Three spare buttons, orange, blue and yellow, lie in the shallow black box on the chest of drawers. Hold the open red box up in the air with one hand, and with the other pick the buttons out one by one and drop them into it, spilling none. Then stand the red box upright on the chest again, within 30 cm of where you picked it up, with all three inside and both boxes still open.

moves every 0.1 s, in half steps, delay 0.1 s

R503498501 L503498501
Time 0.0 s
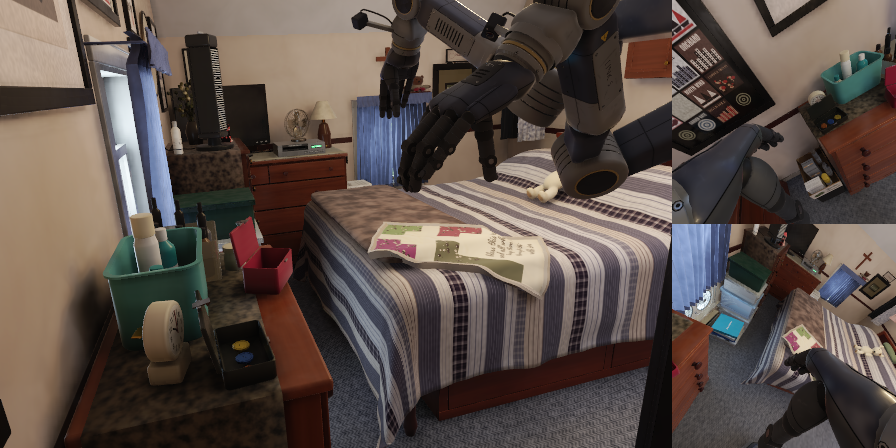C518 R531517505494600492490507599096t515488623i521606624m504606625r487607622l472604602e585507438 L534529384490599512596506529096t515512623i521394624m504394625r487393622l472396602e599535424

R503502501 L503502501
R504512498e498514501 L504512498e499512498
R504526498e500528500 L504526498e499526498
R502536499e498538501 L502536499e499538498
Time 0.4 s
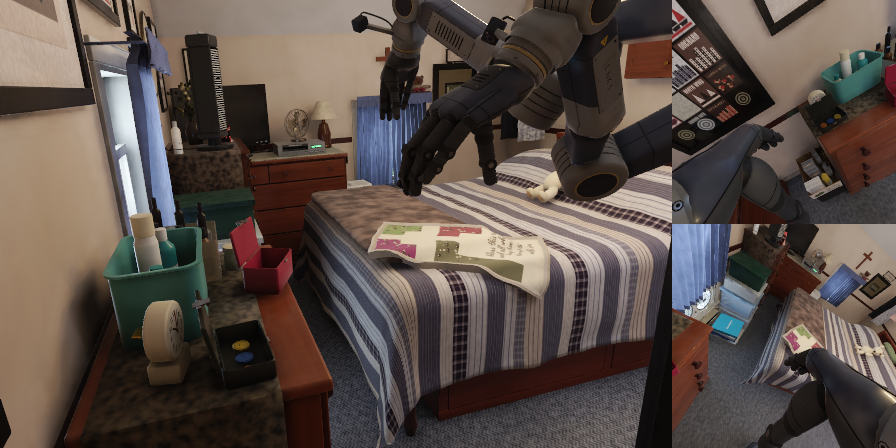C518 R531519505494600492490507599096t515488623i521606624m504606625r487607622l472604602e585508438 L534531384490599512596506529096t515512623i521394624m504394625r487393622l472396602e600536424

R503546501e500544500 L503546501e502544499
R503548501e500548500 L503550501e504548498
R503542501e500544500 L503542501e502542499
R503534501e498538501 L503534501e497536499
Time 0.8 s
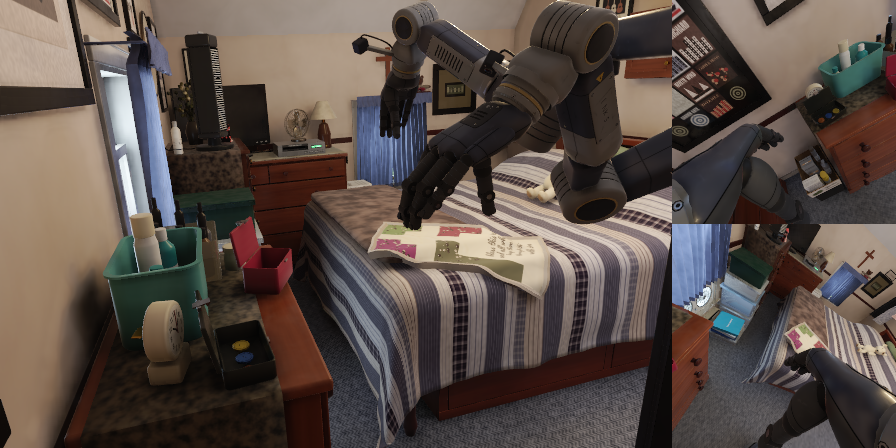C518 R531529505494600493490507599096t515488623i521606624m504606625r487607622l472604602e585518437 L534542384490599512596506529096t515512623i521394624m504394625r487393622l472396602e600545424

R504538500e498540501 L504538500e497540499
R504542500e498544501 L502542499e499542498
R502542499e498544501 L502542499e499542498
R502540499e498542501 L502540499e499540498
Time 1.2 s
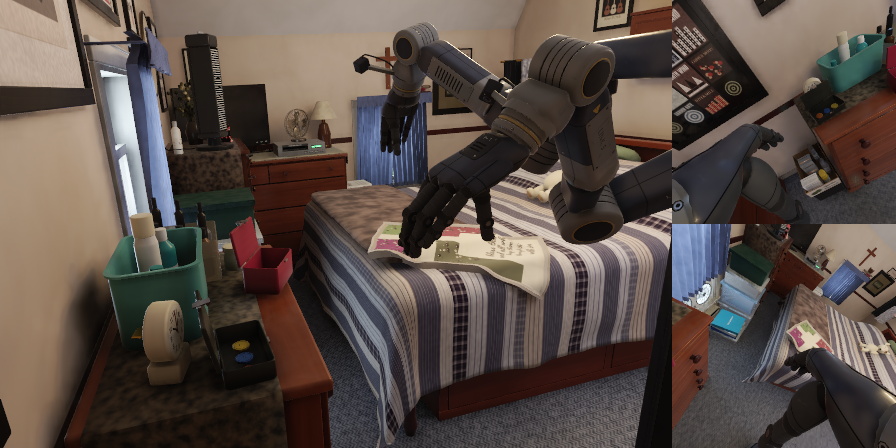C518 R531538505494600492490507599096t515488623i521606624m504606625r487607622l472604602e585527437 L534550384490599512596506529096t515512623i521394624m504394625r487393622l472396602e600554424

R503538501e498540501 L503538501e499540498
R503536501e498538501 L503536501e499538498
R503536501e498538501 L504536500e499538498
R504536500e498538501 L504536498e497536499
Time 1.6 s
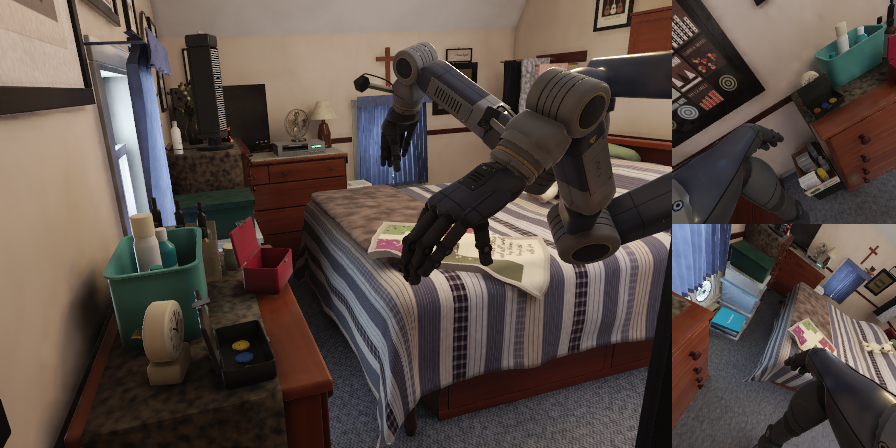C518 R531548505494600492490507599096t515488623i521606624m504606625r487607622l472604602e585537437 L534560384490599512596506529096t515512623i521394624m504394625r487393622l472396602e600565424

R504538498e498540501 L502538499e497540499
R502538499e498540501 L503538501e497540499
R502530499e496536502 L503530501e495534498
R503518501e496524502 L503518501e495522498
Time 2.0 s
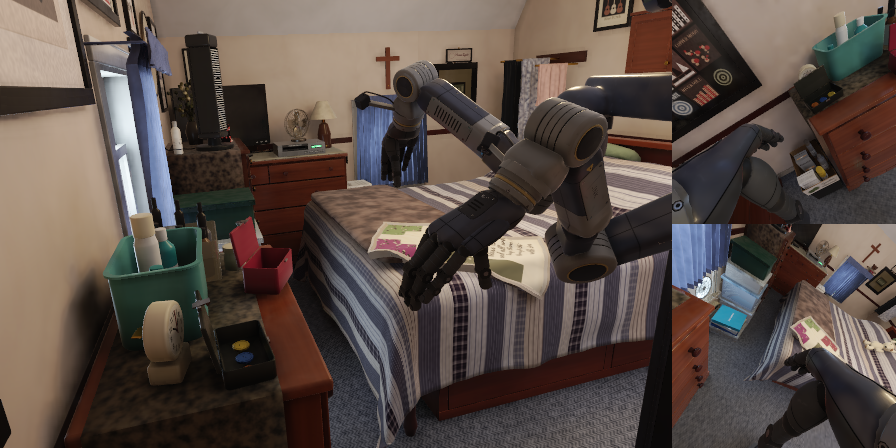C518 R531555505494600492490507599096t515488623i521606624m504606625r487607622l472604602e585544437 L534567384490599512596506529096t515512623i521394624m504394625r487393622l472396602e600572424

hold
hold
hold
R502502499 L502502499
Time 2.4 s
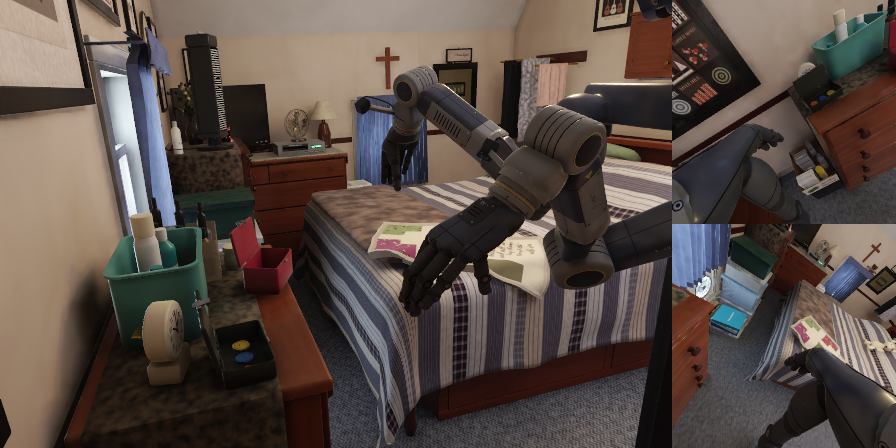C518 R531557505494600493490507599096t515488623i521606624m504606625r487607622l472604602e585547438 L534569385490599512596506529096t515512623i521394624m504394625r487393622l472396602e599575424

hold
hold
Rr500498500
Ri501500500m501500500r500475500l501490505
Ri502500500m502500500r501445484l504460505
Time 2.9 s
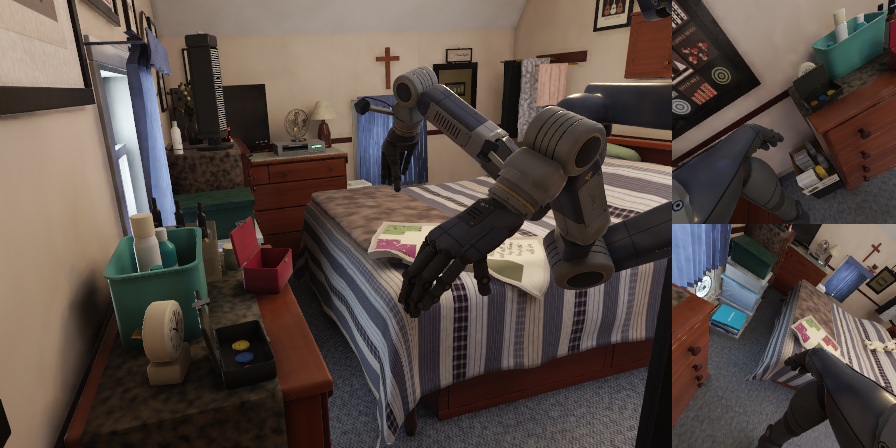C518 R531557505494600492490507599096t515488623i521606624m504606625r487606622l472604602e585547438 L534569384490599512596506529096t515512623i521394624m504394625r487393622l472396602e599575424

Rr502440459l507438484
Ri502500500r503461446l506447457
Rr502486464l503474455
Rl500497472
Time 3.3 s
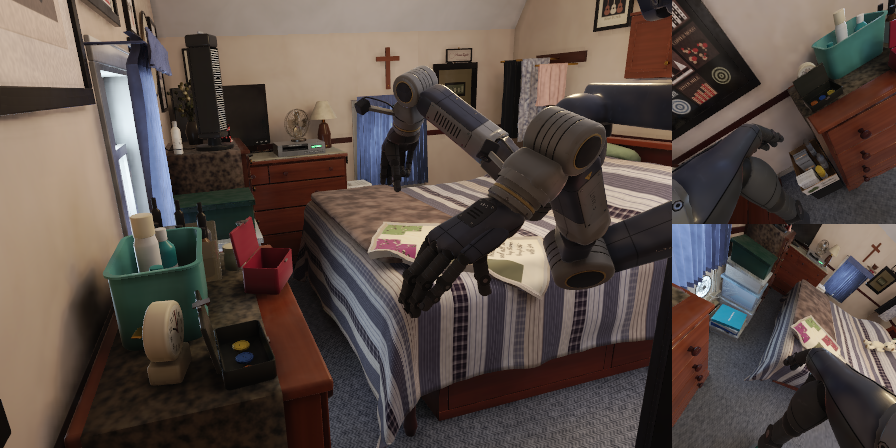C518 R531557505494600492490507599096t515488623i523605624m506606625r490540576l479538578e585547438 L534569384490599512596506529096t515512623i521394624m504394625r487393622l472396602e599575424

Rr500500498l500500493
Rr500500496l500501496
Li499500500m500508500r500503501
Rr500500498l501500498 Li497500500m500530494r500525500l501510505
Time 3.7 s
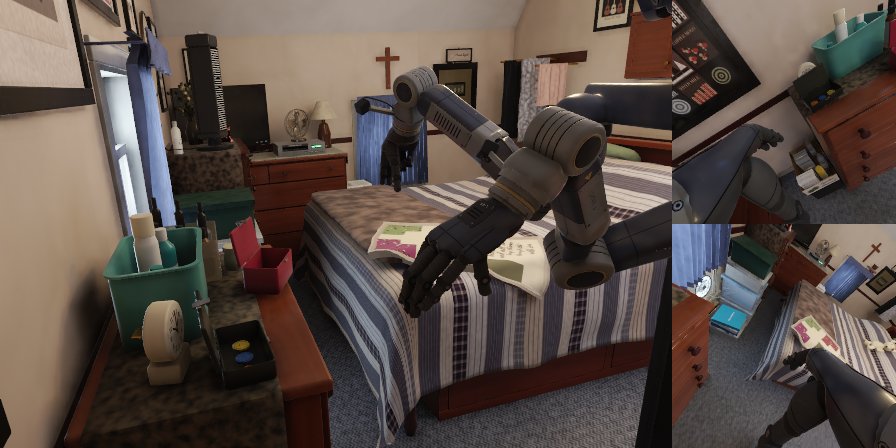C518 R531557505494600492490507599096t515488623i524605624m506606625r490540568l478539561e585547438 L534569384490599512596506529096t515512623i521394624m504394625r487393622l472396602e599575424

Rr500500499l501500500 Li495500500m501553474r501555484l504540505
Li495500500m502552453r502560458l507562484
Lm502531457r503539446l506553457
Lm501510474r502514464l503526455
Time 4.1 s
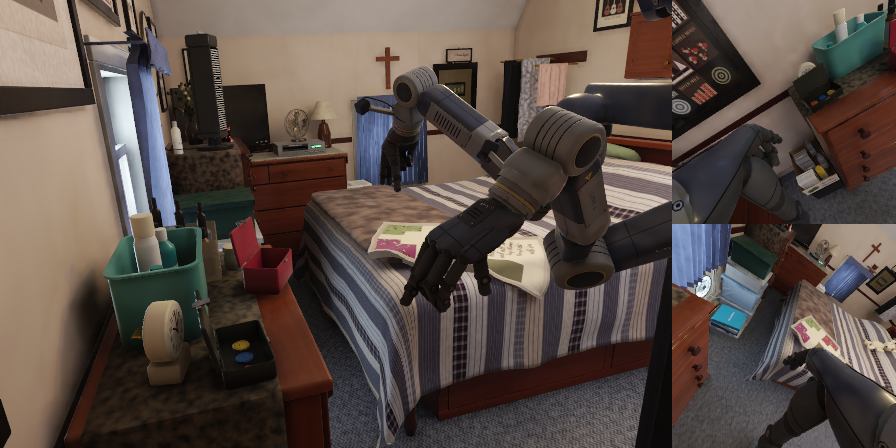C518 R531557505494600492490507599096t515488623i524605624m506606625r490540567l479539560e585547438 L534569384490599512596506529077t515512623i517395624m505446601r488446606l476436607e599575424

Lr501502487l500503472
Lr500500498l500500493
Rt500503501i500494501m500497500 Lt500497501i500508502r500500496l500499496
R498502492501496502500t500511501i500485501m500488500 L504498498499500503500t500489502i500517502
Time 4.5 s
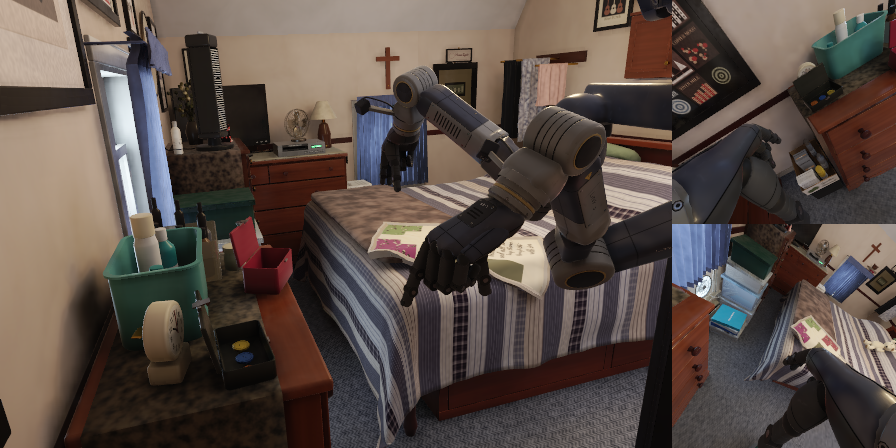C518 R531557505494600492490507599096t515488623i524605624m506606625r490540566l479539560e585547438 L534569384490599512596506529072t515512623i515395624m506456575r490460570l478461562e599575424

R491504482501490502500t500512501i500486501 L502498495500500504500t500489501i500516501r500500497
R483508464502482504500t500513500i500489500m500488500 L500498491500500509500t500487500i500511500
R473514448501474506500t500511500i500489500m500488500 L500498487499498512500t500490500i500510500
R466518437501468506500t500513500i500489500m500488500 L500498482499498516500t500489500i500512500e508524489
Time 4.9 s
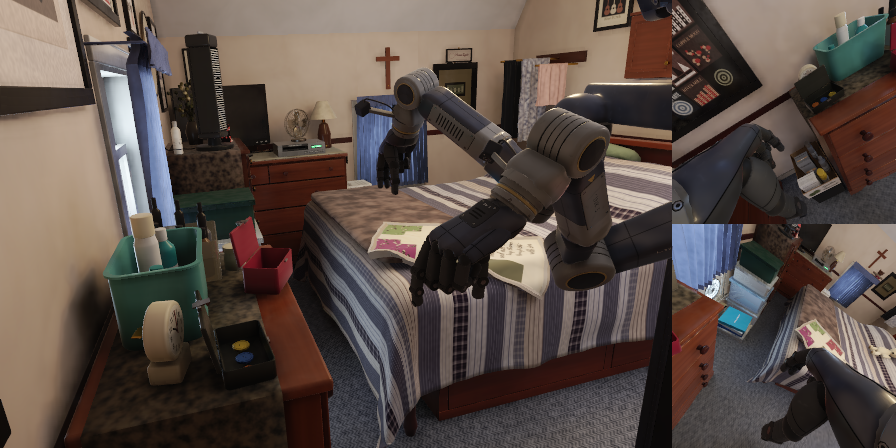C518 R529558501493600493483506598077t515500624i524590626m506594625r490540566l479539560e587548436 L534569383487598511595510529051t515500625i515412625m506456575r490460566l478461559e600576424

R462518434502464508500t500514500i500489500m501488500 L501498479499498521500t500487500i500511500e511528486
R460518430502464508500t500512500i500494500m501488500 L500498476497498521500t500489500i500512500e513528490
R462518429502464508500t500509500i500495500m500495500 L499498474498498523500t500490500i500505500e515532484
R463520431502464508500t500502500i500496500m500495500 L499498474498498523500t500491500i500506500e516534483
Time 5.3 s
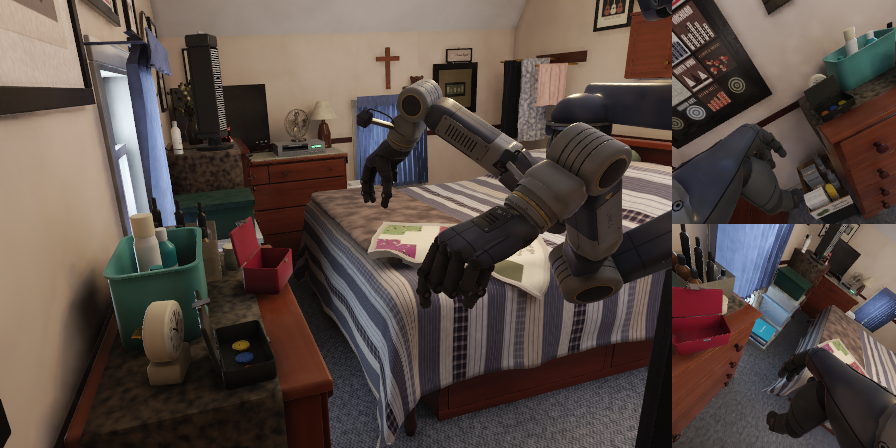C518 R520562486490599492458503591048t515516624i524577626m507579625r490540566l479539560e593552432 L533569379473596510593523530031t515486625i515425626m506456575r490460566l478461559e602581422

R461518432500464509500t500502500m500497500 L498498477498498523500t500500499i500504499
R461518432500464509500t500503499i500497499m500496499r500500499l500500499 L498498477496498524500t500491498i501515497m500500498r500500498l501500499
R461520432502464508500t500501500i500499500m500498500e514506493 L498498477496498524500t500496500i500501500m500500499r500499500l501500500
R460520430502464508500 L498498477499498525500t501490499i501507499m500500499r500500499l501500499
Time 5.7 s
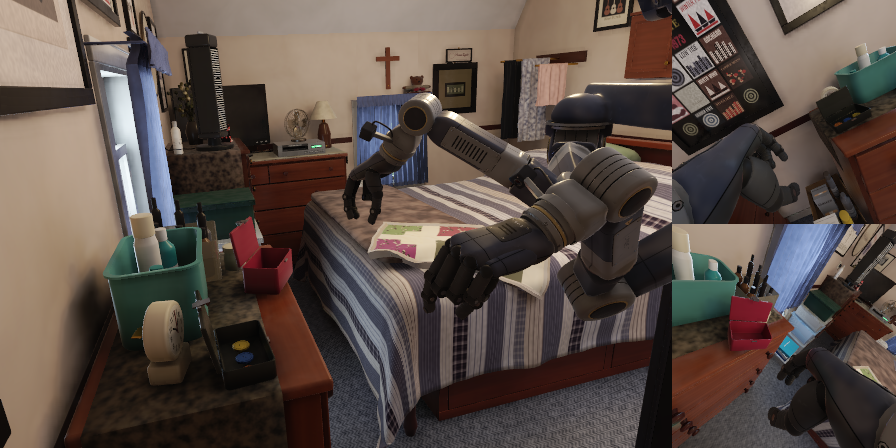C518 R510568469487599489432499574037t515521624i524573625m506573625r490540566l479539560e599555430 L531568373455589507586541531016t515478624i516437624m506456574r490460565l479461559e607589419

R460516430502464508500 L499500474499498525500t500501501i499493501m500500501r500500501l500500501
R461518432502464508500 L499500474498498523500t500501501
R461518432500464509500r500500501l500500501 L497498475498498523500t499503501
R460520435500464509500 L498498477498498523500
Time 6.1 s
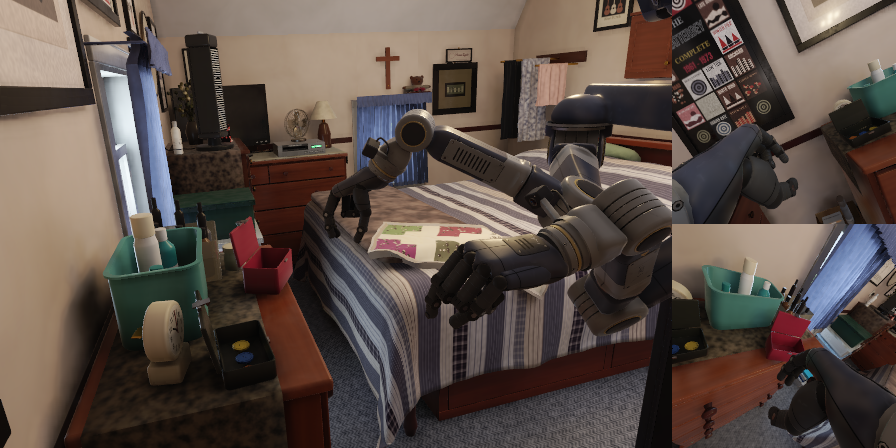C518 R501571455485598488417495555038t515520624i524573626m506573625r490540566l479539559e599557430 L530568368441581505578555531015t515475624i516433625m506456574r490460566l479461559e611594418

R460520435502464508500 L499500478497498521500
R460518435502464508500e488502508 L499500483498498519500
R460518433500464509500e485500509 L499500487498500514500
R460518433500464509500e479498512 L500500491498500510500
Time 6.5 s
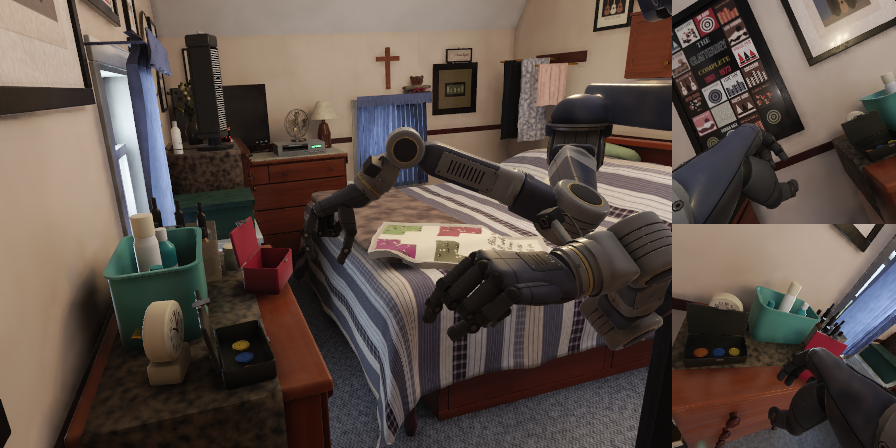C518 R492576440484597484405489531038t515520624i524573626m506573625r490540567l479539560e597558431 L528567362429571503568567531017t515476625i515431625m506456574r490460566l479461560e615599416

R460520435502464508500e474498515 L502500495499498507500
R460518435500464509500e468494517 L502498499
R459518436500464509500 L501498502
R456522443500464509500
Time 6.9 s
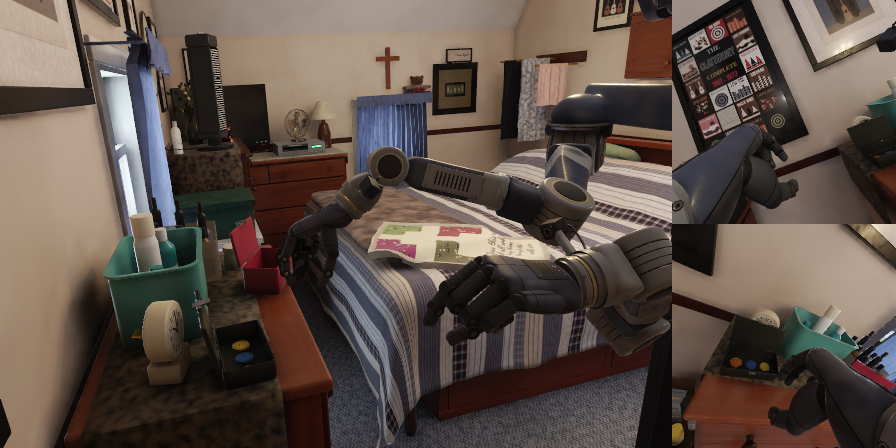C518 R483580425483597481401484504038t515520624i524573626m506573625r490540567l479539560e592557434 L528567361426567502564570531017t515476625i515431625m506456574r490460566l479461560e617601415

R455530455502466508500
R452536469502468508500
R453538480499472507500
R463530493498480505500
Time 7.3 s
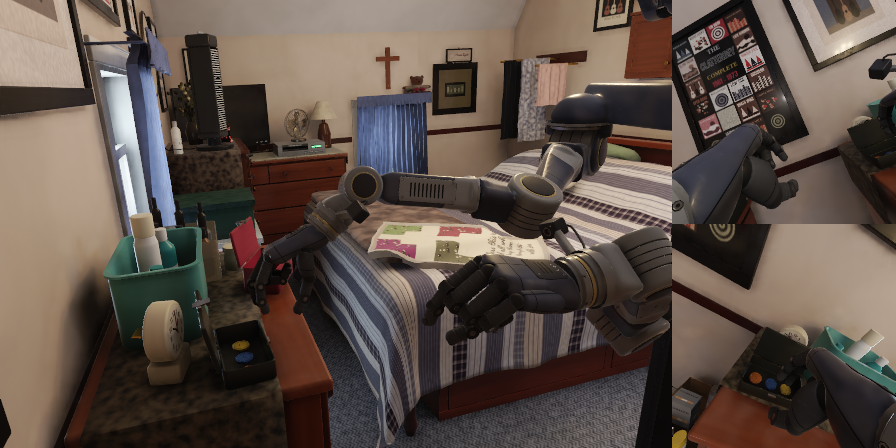C518 R471588413484596477406478475038t515520624i524573626m506573625r490540567l479539560e579555445 L528567361425567502564570531017t515476625i515431625m506456574r490460566l479461560e617600415

R478518499500488504500
R491506500
hold
R504498503
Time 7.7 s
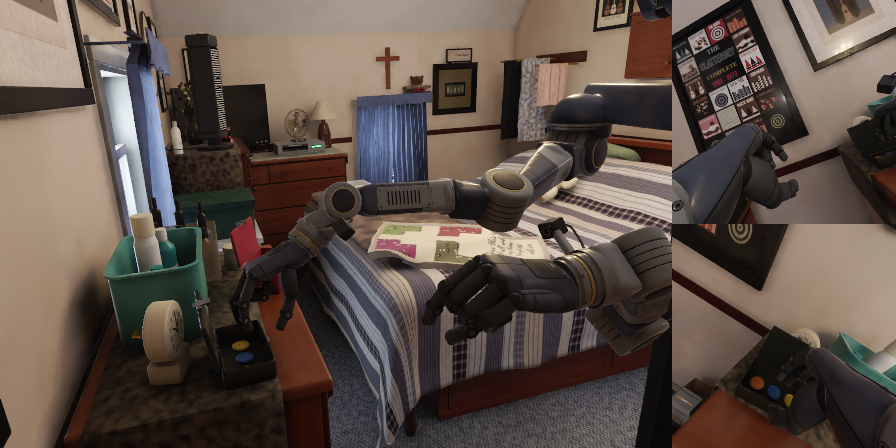C518 R467592412484596476408476468038t515520624i524573626m506573625r490540567l479539560e575555449 L528567361425567502564570531017t515476625i515431625m506456574r490460566l479461560e617600415

hold
hold
hold
R504498503 L503498501
R506496504
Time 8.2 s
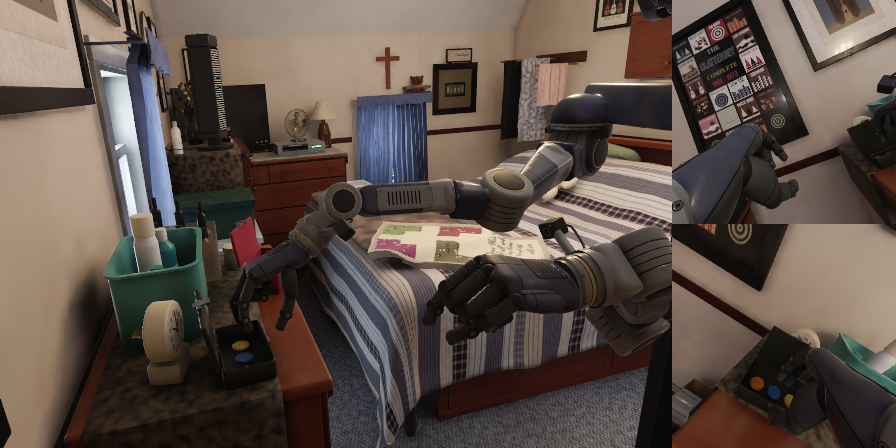C518 R467592412483596476408476468038t515520624i524573626m506573625r490540567l479539560e575555449 L528567361426567502564570531017t515476625i515431625m506456574r490460566l479461560e617600415

L504496503
R504498503
hold
hold
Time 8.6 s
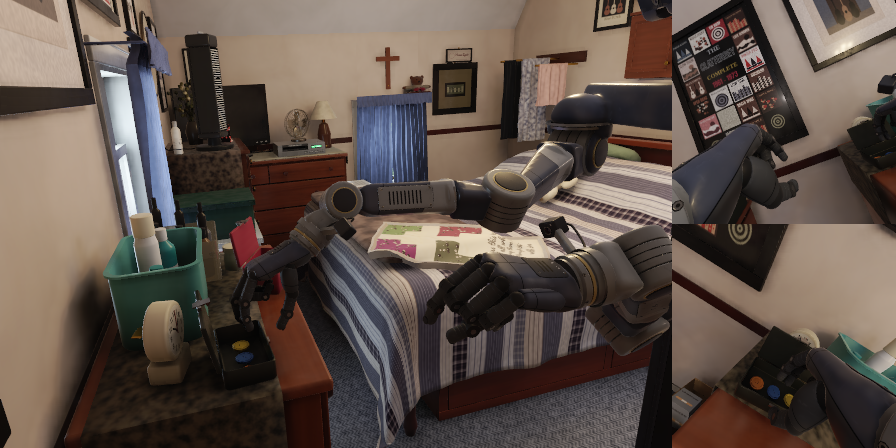C518 R467592412483596476408476468038t515520624i524573626m506573625r490540567l479539560e575555448 L528567361425567502564570531017t515476625i515431625m506456574r490460566l479461560e617600415

R505504502
R508512503
R510526502
R510538502
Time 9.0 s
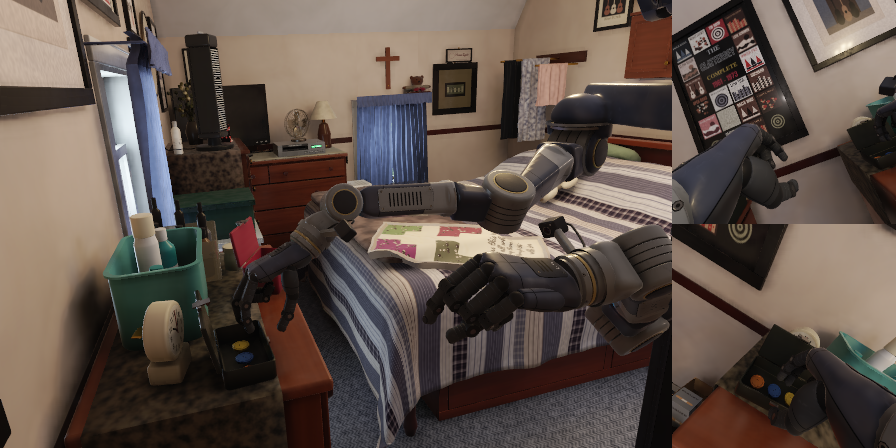C518 R467593413483596476408476468038t515520624i524573626m506573625r490540567l479539560e576556448 L528567361425567502564570531017t515476625i515431625m506456574r490460566l479461560e617600415

R508540503
R505534502
R504524503
R504514503
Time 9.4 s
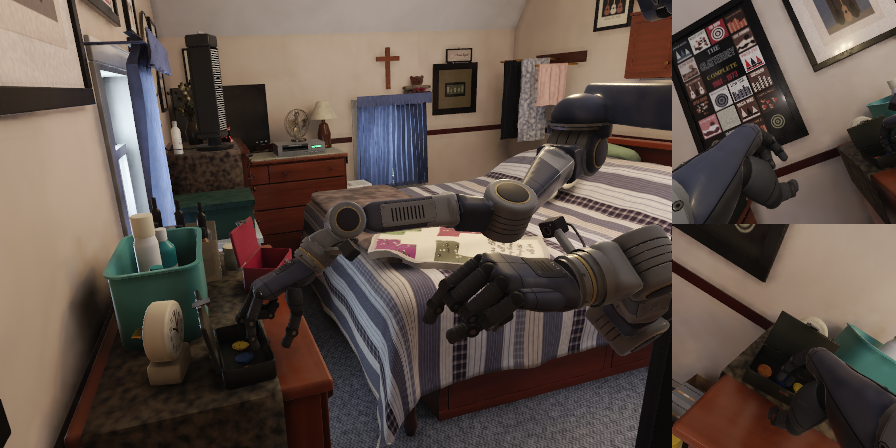C518 R468602413483596476408476468038t515520624i524573626m506573625r490540567l479539560e577561448 L528567361426567502564570531017t515476625i515431625m506456574r490460566l479461560e617600415

hold
hold
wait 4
R504500498
hold
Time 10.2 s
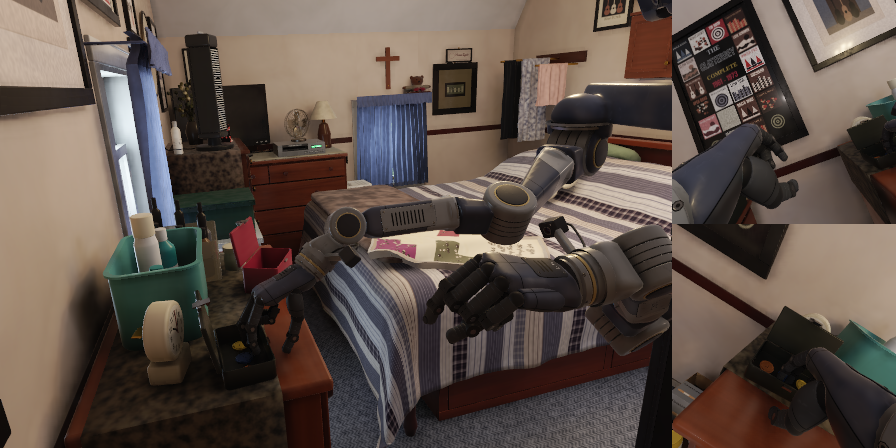C518 R469603413483596476408476468038t515520624i524573626m506573625r490540567l479539560e577561448 L528567361425567502564570531017t515476625i515431625m506456574r490460566l479461560e617600415

hold
hold
Rt500505500i500494500m500495500
hold
Ri500494500m500495500
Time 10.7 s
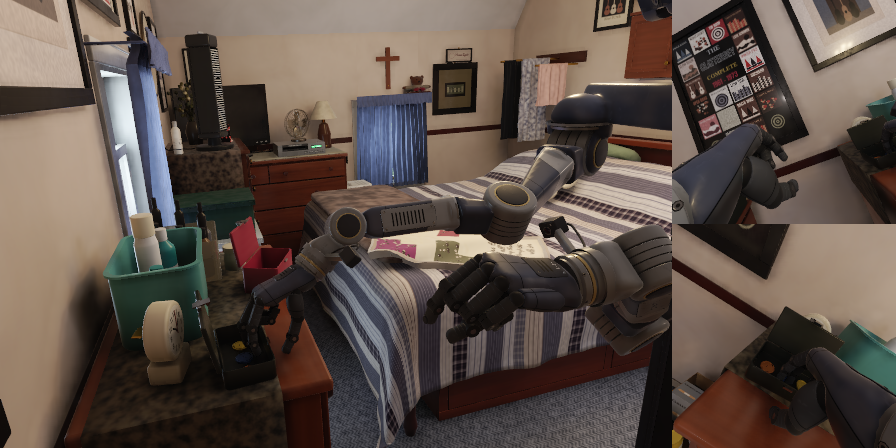C518 R469603412483596476408476468031t515523624i524569626m506569625r490540567l479539560e577561448 L528567361425567502564570531017t515476625i515431625m506456574r490460566l479461560e617600415

Rt500504500i500494500m500495500
Rt500504500i500494500m500495500
Rt500504500i500494500m500495500
Rt500504500i500493500m500495500
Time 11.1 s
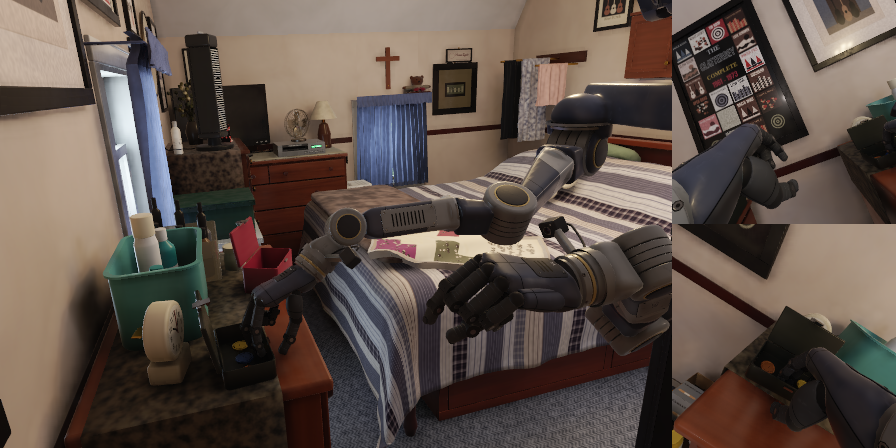C518 R469603412483596476408476468021t515527624i524563626m506564625r490540567l479539560e577561448 L528567361426567502564570531017t515476625i515431625m506456574r490460566l479461560e617600415

Rt500504500i500494500m500495500
Rt500504500m500495500 L503500501
Rt500505500i499499499m500494500
Rt500505500m500494500
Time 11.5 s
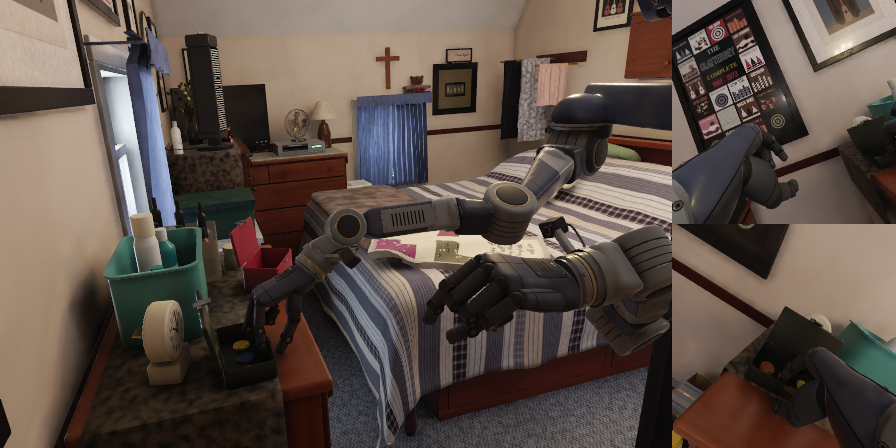C518 R468603413483596476408476468010t515533624i524558626m506558626r490540567l479539560e577561448 L528567361426567502564570531017t515476625i515431625m506456574r490460566l479461560e617600415

Rt500505500m500494499
Rt500505500m500500499
Rt500505500
Rt500505500
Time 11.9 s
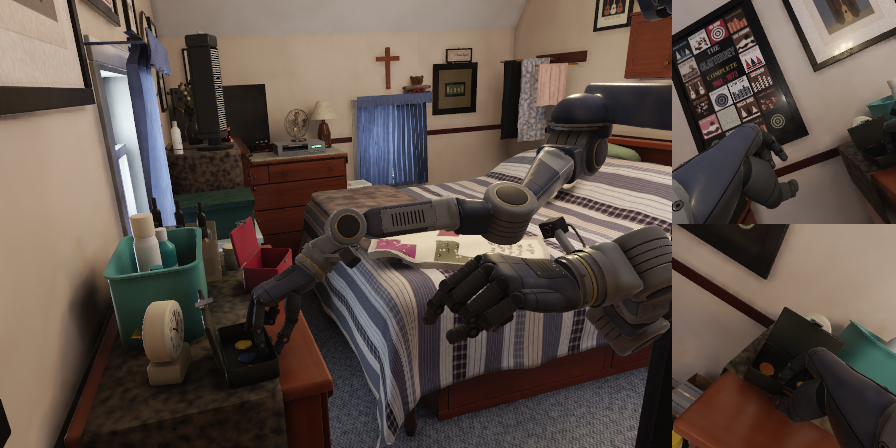C518 R469603413483596476408476468004t515538625i523558625m507556625r490540567l479539560e577561448 L528567361425567502564570531017t515476625i515431625m506456574r490460566l479461560e617601415

Rm499500500
Rt501507497i500497499m499496499r500500499l500500499
Rt501514494i499493498m499492497r500500497l500500497
Rt502518491i499491496m500490495l501500497
Rt502517492i499492497r500500497
R505496502t502517493m500491496r500500497l501501497
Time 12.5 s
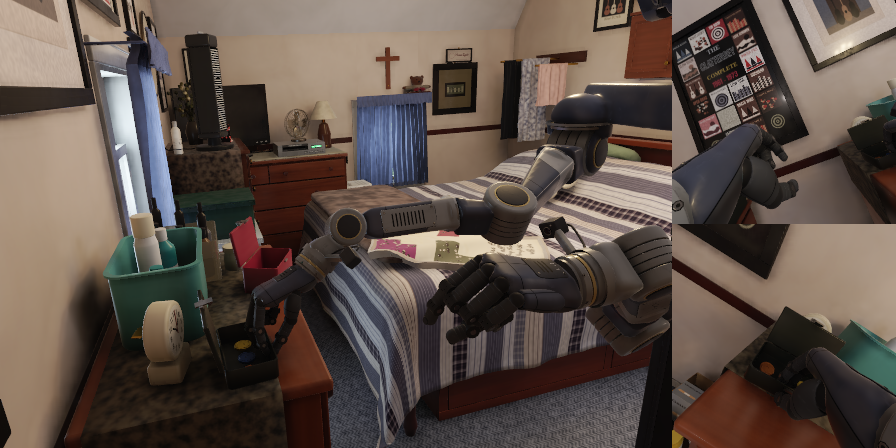C518 R469603412483596476408476468000t515542624i523556625m506555625r490540564l479539558e577561448 L528567361426567502564570531017t515476625i515431625m506456574r490460566l479461560e617600415

R510496502500502500500r500500497
R517498499500506500500r500500497e519502484
R525498497500512500500r500500497l500500498e529504473
R534496493500514500500e538512469
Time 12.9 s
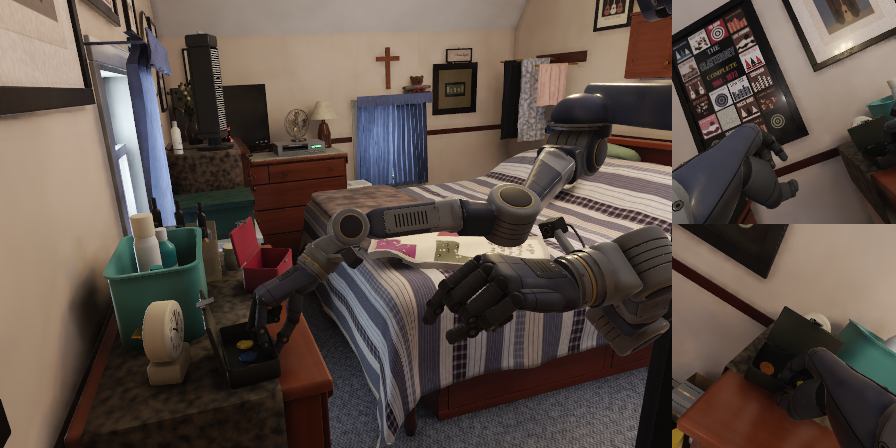C518 R470603413483596476408476470000t516542623i524555624m507555625r491540561l479540555e579562446 L528567361426567502564570531017t515476625i515431625m506456574r490460566l479461560e617600415

R539496493500516500500r500501497l500500498
R539498495500518500500
R539498495500518500500
R539498495500516500500r499501499l500501499
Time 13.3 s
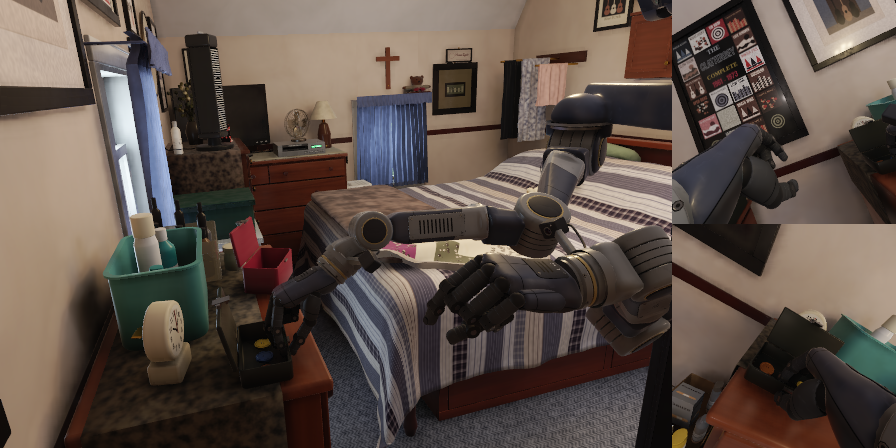C518 R478603411480596479404476483000t516542623i524555625m507555625r491540558l479540552e592567437 L528567361425567502564570531017t515476625i515431625m506456574r490460566l479461560e617600415

R539498493500516500500
R540498492500516500500
R540498492500514500500m498491495r500501499l500501499
R537498494500514500500
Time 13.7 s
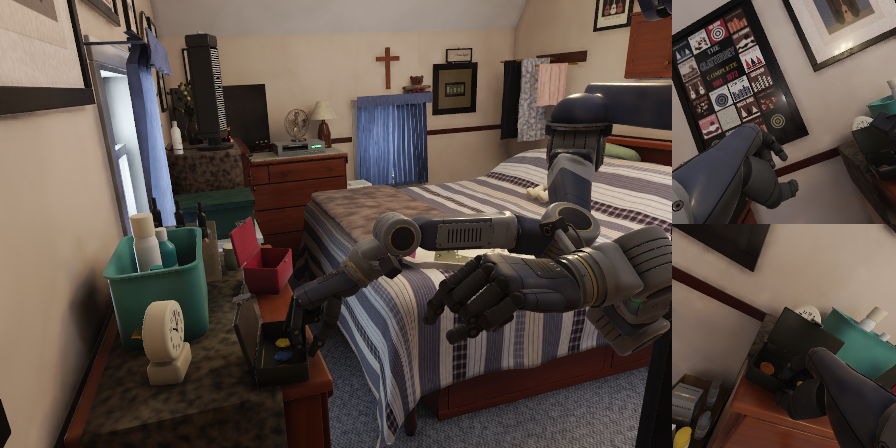C518 R485603409477596481403476494000t516542623i524556625m507555625r490541557l479541552e599569434 L528567361426567502564570531017t515476625i515431625m506456574r490460566l479461560e617600415

R533498495500512500500
R527498496500508500500
R519500498500506500500
R511498499
